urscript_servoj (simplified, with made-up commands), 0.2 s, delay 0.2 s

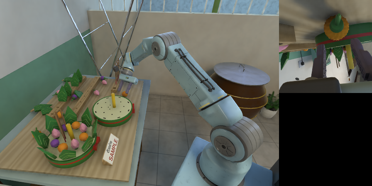R joints 22 57 -3 69 9 104 12, 636 -114 57, -9 73 -68, -99 -12 1, 39. Torso joints 441. Base. Camera 121 448 547, 47 -68 -56, -82 -57 1
servoj([0.3781, 0.9874, -0.0530, 1.2019, 0.1583, 1.8122, 0.2088])
rq_move(116)
set_torso([0.441])
set_base([0.000, 0.000, 0.0000])

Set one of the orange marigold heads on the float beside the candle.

servoj([0.1764, 0.8561, -0.2483, 1.3481, 0.1594, 1.4444, 0.4300])
set_base([0.000, 0.000, -0.0003])
